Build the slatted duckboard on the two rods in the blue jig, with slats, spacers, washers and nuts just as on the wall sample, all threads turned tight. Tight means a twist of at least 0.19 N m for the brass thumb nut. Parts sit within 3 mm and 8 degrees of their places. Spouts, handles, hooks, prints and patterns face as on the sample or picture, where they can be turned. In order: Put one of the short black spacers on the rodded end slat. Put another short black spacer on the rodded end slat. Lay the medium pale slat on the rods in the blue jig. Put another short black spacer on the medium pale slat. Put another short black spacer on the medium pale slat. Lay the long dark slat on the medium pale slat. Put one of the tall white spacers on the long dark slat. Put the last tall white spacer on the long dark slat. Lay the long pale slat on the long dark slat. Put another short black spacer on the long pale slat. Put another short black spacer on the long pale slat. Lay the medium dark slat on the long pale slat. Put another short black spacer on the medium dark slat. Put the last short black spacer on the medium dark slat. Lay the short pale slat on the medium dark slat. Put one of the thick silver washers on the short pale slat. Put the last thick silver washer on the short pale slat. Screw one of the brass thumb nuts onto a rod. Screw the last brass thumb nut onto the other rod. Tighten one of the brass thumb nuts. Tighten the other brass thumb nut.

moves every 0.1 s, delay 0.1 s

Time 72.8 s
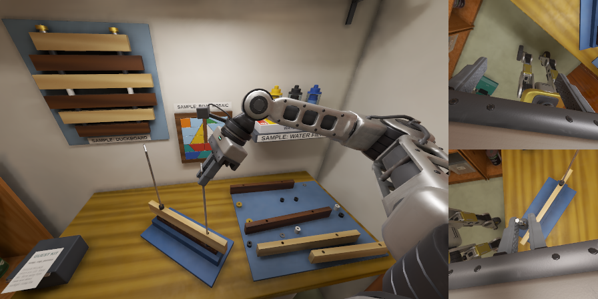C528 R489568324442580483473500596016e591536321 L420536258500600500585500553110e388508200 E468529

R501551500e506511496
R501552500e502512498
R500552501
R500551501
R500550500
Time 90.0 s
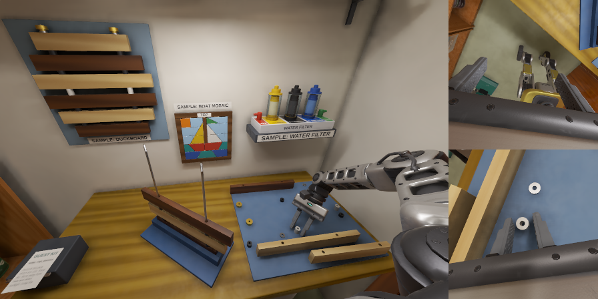C528 R573640342455580460434500576031e602547311 L420536258500600500585500553110e388508200 E468529

hold
hold
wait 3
R500492500
R500482500
R500468500
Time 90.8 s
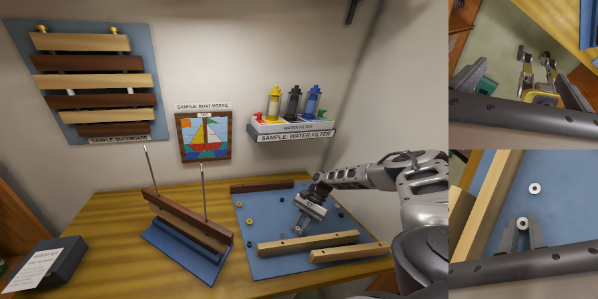C528 R573638342455580460434500576017e604545310 L420536258500600500585500553110e388508199 E468529

R498457499
R491452500500501501500
R481454500500502501500
R469462501500503500500
R460469502499504500500
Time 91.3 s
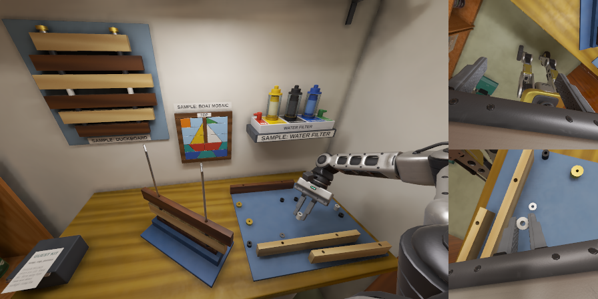C528 R568615343454580462436499577017e611538301 L420536258500600500585500553110e388508200 E468529

R455472502499504500500
R454472502500504501500
R455472502500504501500
R455472503500505500500
R455472503500505500500
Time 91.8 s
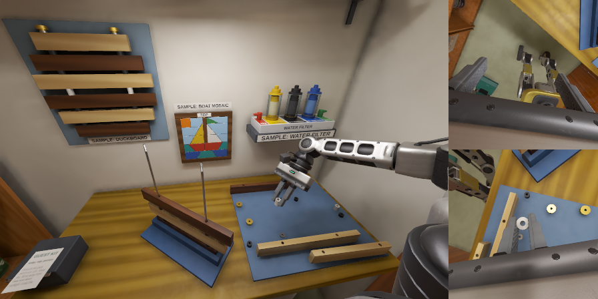C528 R544600343451580465442500582017e609538305 L420536258500600500585500553110e388508200 E468529

R455472502500505501500
R455472502500504501500
R455473502500504500500e482495519 Le500500500
R455473502499505500500
R455472503500505500500
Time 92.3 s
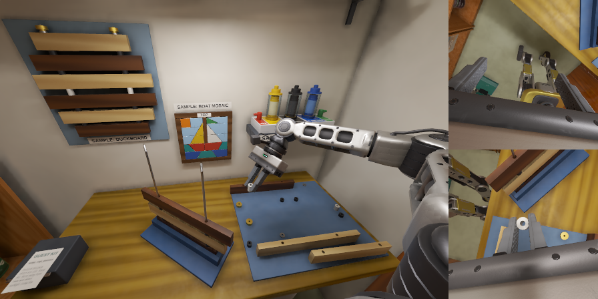C528 R519585344448580470449500586017e600537314 L420536258500600500585500553110e388508200 E468529

R455473502500505500500
R455472502500505501500
R455472503500504501500
R456472503500504500500
R456472502500505500500
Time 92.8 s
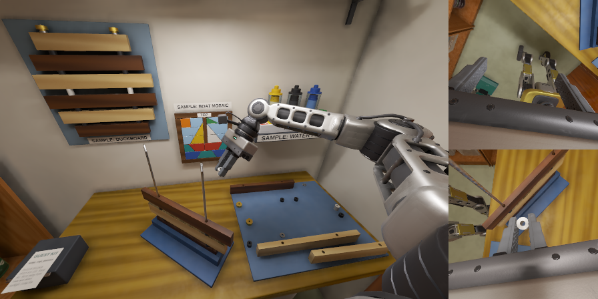C528 R495570346446580474456500590017e585533324 L420536258500600500585500553110e388508200 E468529

R455473502500505500500e466485514
R455472502500504501500e465484512
R455472502500504501500e462482510
R456473502500505500500e460484508
R456472502501505500500e459484505
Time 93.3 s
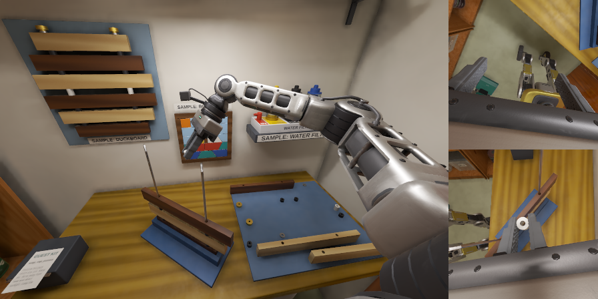C528 R471555346444580478464500593017e564525331 L420536258500600500585500553110e388508200 E468529

R456472502501505500500e458483502
R456474502500505501500e458482499
R461482502500504501500e461488498
R468491502500503500500e467494497
R481503502500502500500e483500498
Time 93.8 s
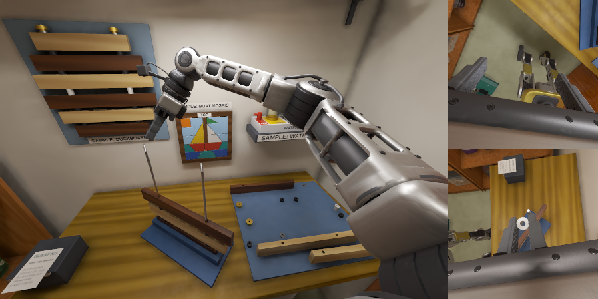C528 R448543347443580483472500596017e543517330 L420536258500600500585500553110e388508200 E468529

R492510501
R499509501
hold
hold
hold
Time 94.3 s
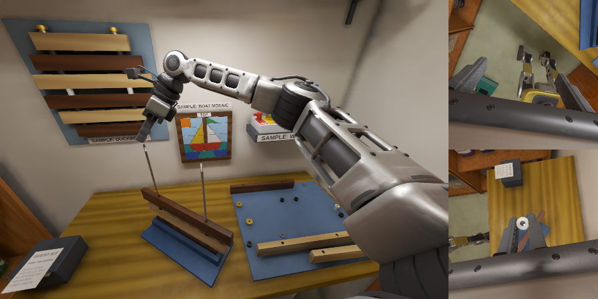C528 R445545348442580484473500596017e542518330 L420536258500600500585500553110e388508200 E468529

R500504499
R500508499
R500511499
R501511500
R501511500
R500511500
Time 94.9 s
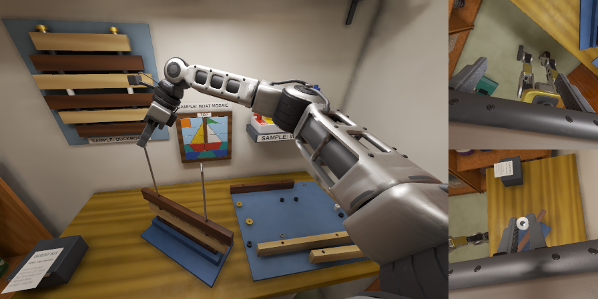C528 R445550347442580484473500596017e543521331 L420536258500600500585500553110e388508200 E468529

R500511500
R500509501
R500505500
R500504500
hold
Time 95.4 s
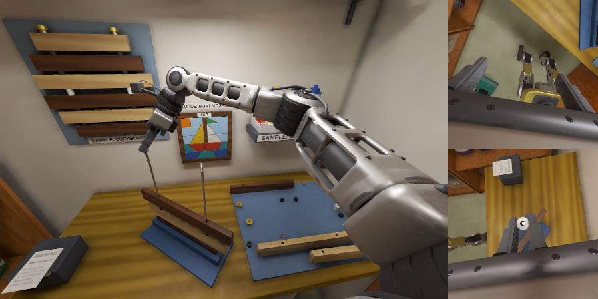C528 R445553348442580484473500596017e543523332 L420536258500600500585500553110e388508200 E468529

hold
R500501500
R500498500
hold
R499498501
R500500501
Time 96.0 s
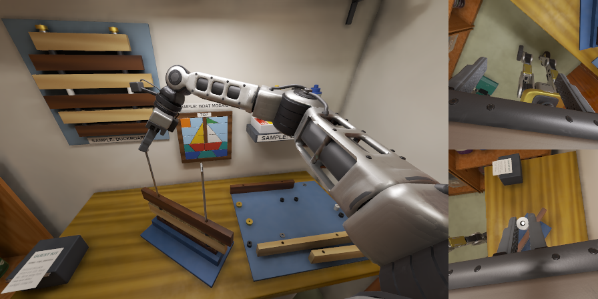C528 R445553348442580484473500596017e543522331 L420536258500600500585500553110e388508200 E468529

R500502500
R500504500
R500504500
hold
R500501500
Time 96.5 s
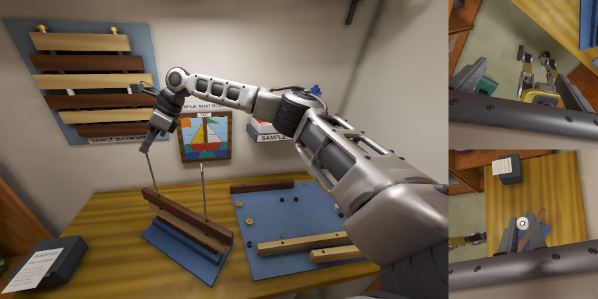C528 R445554348442580484473500596017e543523331 L420536258500600500585500553110e388508200 E468529

hold
hold
R500508500
R500517500
R500531500e504511502
R500541501e505515502
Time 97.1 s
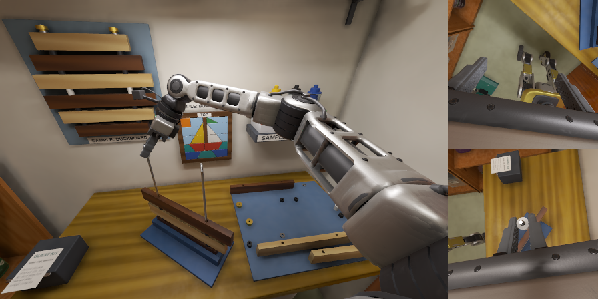C528 R445561348442580484473500596017e544526332 L420536258500600500585500553110e388508200 E468529

R500547500e504519502
R500549500
R500550501
R500548501
R500542500
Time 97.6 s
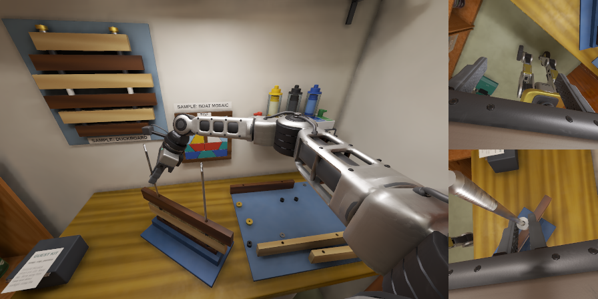C528 R445587348442580483473501596017e544538333 L420536258500600500585500553110e388508200 E468529

R500534500
R500523500e499508499
R500513500
R500505500
hold
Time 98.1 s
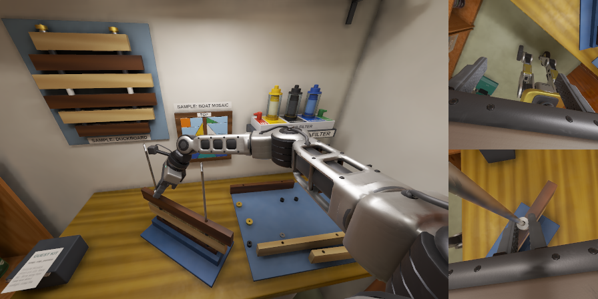C528 R445599348442580484473500596017e544543332 L420536258500600500585500553110e388508200 E468529

hold
hold
R500500500500500500514
hold
hold
hold
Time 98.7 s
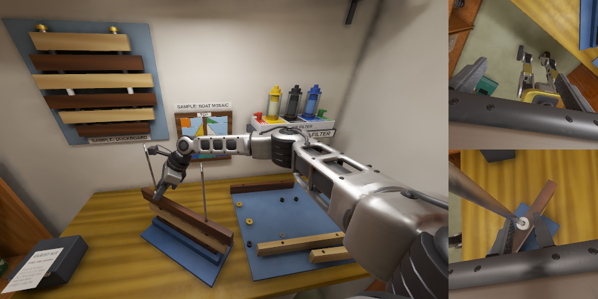C528 R445599348442580484473500596031e544543332 L420536258500600500585500553110e388507200 E468529

R504498501
R512496503
R523491506500501500500
R536486509500503500500
R543479509500507500500
R545473507500512500500e549480495
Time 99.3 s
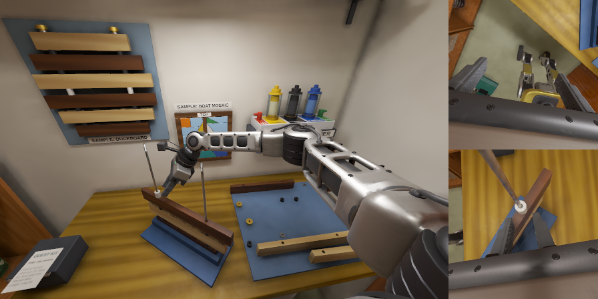C528 R457594351442580486476500597031e559540332 L420536258500600500585500553110e388508200 E468529

R544470505500515500500
R543469504500516500500
R545471504500516500500
R547474503500516500500
R549479502499516500500
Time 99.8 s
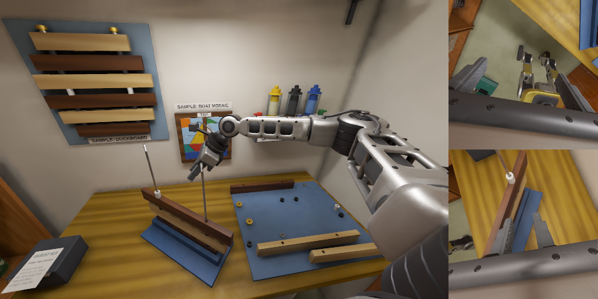C528 R481578354440580503505499600031e584532325 L420536258500600500585500553110e388508200 E468529

R551484500499515500500
R552491499500514500500
R553496498500514499500
R554499497500513499500
R554501496500512500500
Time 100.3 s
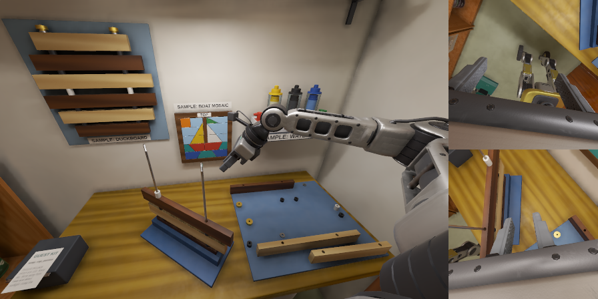C528 R509572353443580520532500595031e606535307 L420536258500600500585500553110e388508200 E468529

R554503495500512500500
R554503495499512500500
R554503496499512500500e522513455
R554504496500512500500e518516454
R554505497500512500500
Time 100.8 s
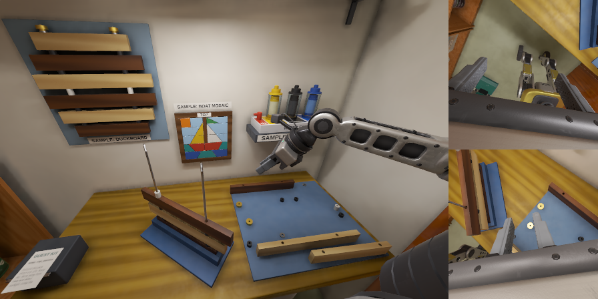C528 R539573351449580532553500585031e621541283 L420536258500600500585500553110e388507200 E468529

R553507499500512500500
R554511501499511499500
R553513503499511499500
R553516505500511500500e502508472
R552519507500511500500e501508477
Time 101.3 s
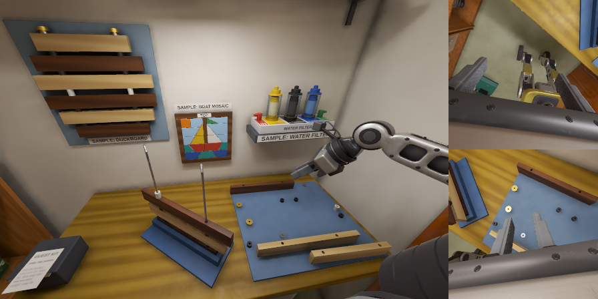C528 R568579352457580542570500572031e624546263 L420536258500600500585500553110e388508199 E468529

R550521509500511500500e500506484
R548524511500510499500e500503489
R546526512500510499500e499505497
R544528514500509500500
R543530516500509500500
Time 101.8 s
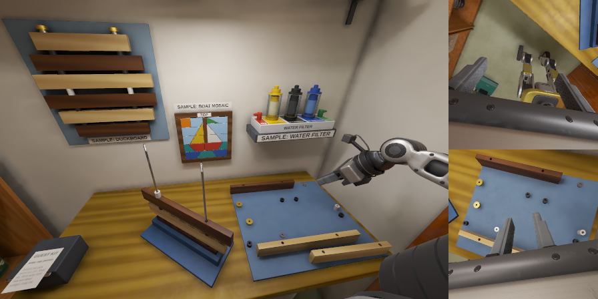C528 R594591357465580549582500557031e624548259 L420536258500600500585500553110e388508200 E468529

R542532517500509499500
R541533517500508499500
R540532517500508500500
R540532517501508500500e496512520
R540533517500508499500e494514523
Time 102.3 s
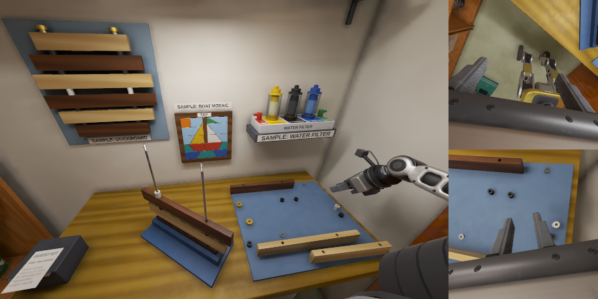C528 R616608367473580554590501544031e623552267 L420536258500600500585500553110e388508200 E468529

R533537514500507499500
R521542510500505500500
R511540505
R504530502
R501517501
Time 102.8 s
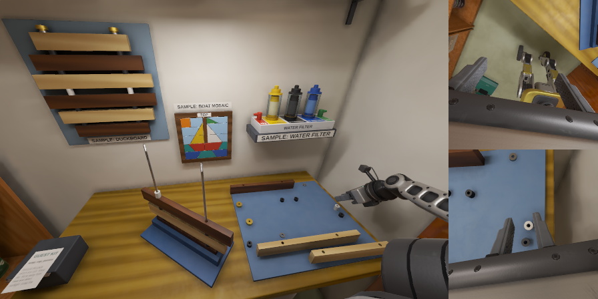C528 R629629372478580556593500536031e618561277 L420536258500600500585500553110e388508199 E468529

R500507500
hold
hold
hold
R500505500
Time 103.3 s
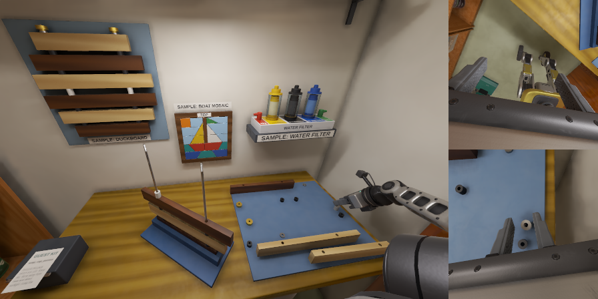C528 R629632372478580556593500536031e618562278 L420536258500600500585500553110e388508200 E468529

R500510501e494513501
R501515502e488524502
R500518502e486526504
R499516501e488519504
R499510500e493511502
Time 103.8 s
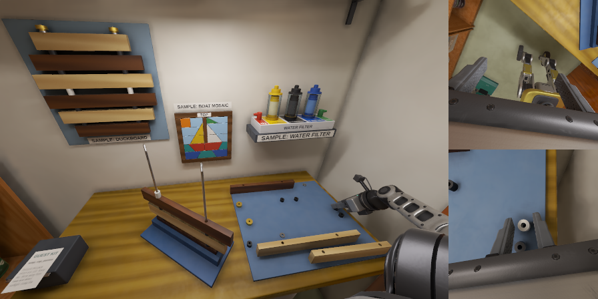C528 R629639373478580556593500536031e612572280 L420536258500600500585500553110e388508200 E468529

R500504500
hold
hold
R500500500500500500469
hold
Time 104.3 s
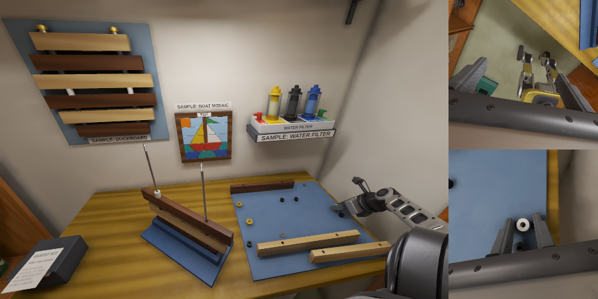C528 R629640373478580556593500536019e612573280 L420536258500600500585500553110e388508200 E468529

hold
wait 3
R499491500e502499496
R500480500e504497492
R500465500
R498454500500499500500
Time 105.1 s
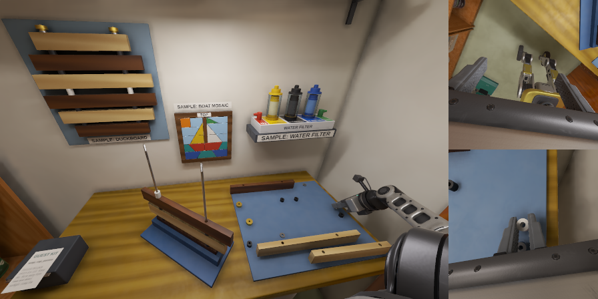C528 R629635373478580556593500536016e614571277 L420536258500600500585500553110e388508200 E468529

R487450500500496500500
R475454500500492500500
R462461500500488500500
R454468499500486500500
R451471499500485500500
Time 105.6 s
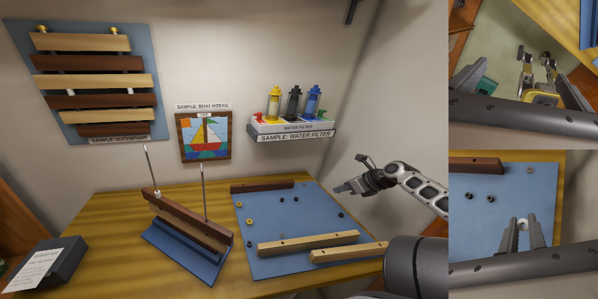C528 R616611372472580553588500548016e619562272 L420536258500600500585500553110e388508200 E468529

R450472499500484501500
R450472499500484501500
R451471499500484500500
R451471498500485500500
R451471498500485501500
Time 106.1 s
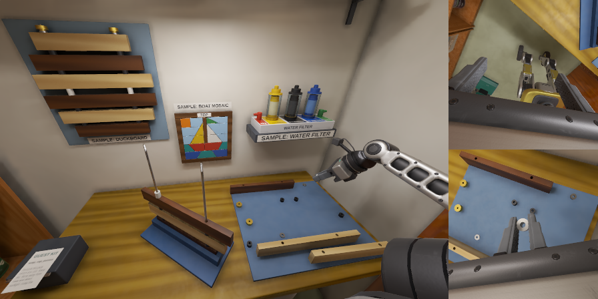C528 R590595372458580542570499571016e620556277 L420536258500600500585500553110e388508200 E468529

R451471498500484501500e497490519
R451471498500484500500e495489523
R451471498500485500500
R452472498500485500500
R452471498500484501500
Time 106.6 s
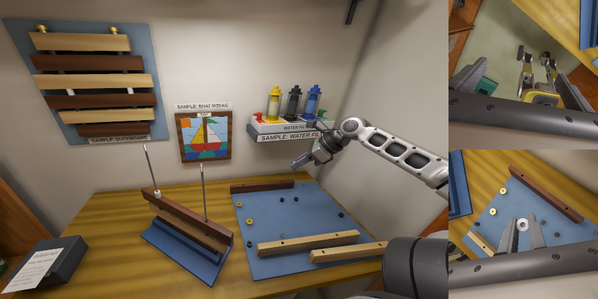C528 R563580370448580529547500588016e617548290 L420536258500600500585500553110e388508200 E468529

R452471497500484501500
R452472494500485500500
R452472490500486500500
R453472485500486500500
R454474481500486501500
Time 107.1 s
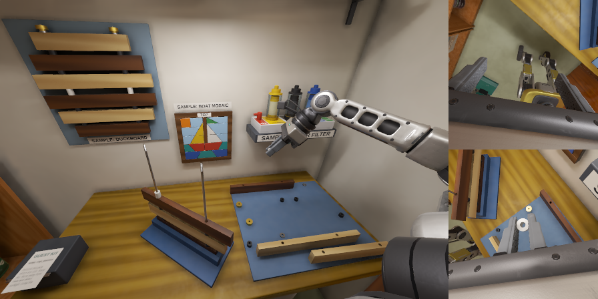C528 R537565366442580513521500598016e610534303 L420536258500600500585500553110e388508200 E468529

R456475476500486501500
R458476472500487500500e486478513
R460478468500488500500
R461479466500489501500
R463481463500490501500
